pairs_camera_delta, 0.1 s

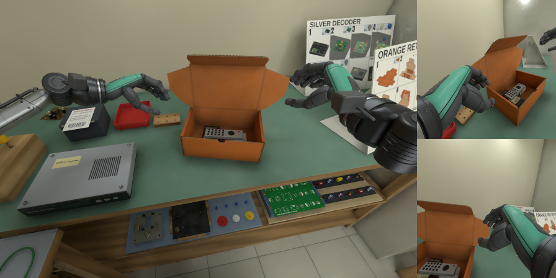R 195 -111 405, -41 -7 91, 30 -95 7, 37, tips 15 21 125, 21 73 126, 4 73 126, -12 73 122, -28 75 109. L -136 -100 505, 70 49 52, -42 87 -26, 36, tips 15 -22 124, 21 -73 125, 4 -72 125, -13 -73 122, -28 -75 109. Base. Head 7 34. Camera 436, -2 -72 -70

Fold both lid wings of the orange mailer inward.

R: position x=+29 y=-6 z=+9 rotation rx=-9.5 ry=-4.4 rz=+12.4 grip=-1 thumb thumb_x=+0 thumb_y=+0 thumb_z=+0 index index_x=+0 index_y=+0 index_z=+0 middle middle_x=+0 middle_y=+1 middle_z=+0 ring ring_x=+0 ring_y=-1 ring_z=+0 little little_x=+0 little_y=+0 little_z=+0 | L: position x=-10 y=-9 z=-4 rotation rx=-8.8 ry=-7.4 rz=-11.3 grip=+1 thumb thumb_x=+0 thumb_y=+0 thumb_z=+0 index index_x=+0 index_y=+0 index_z=+0 ring ring_x=+0 ring_y=+0 ring_z=+0 little little_x=+0 little_y=+0 little_z=+0 | base forward=+0 left=+0 turn_left=+0.0 | head pan=-0.1 tilt=+0.0
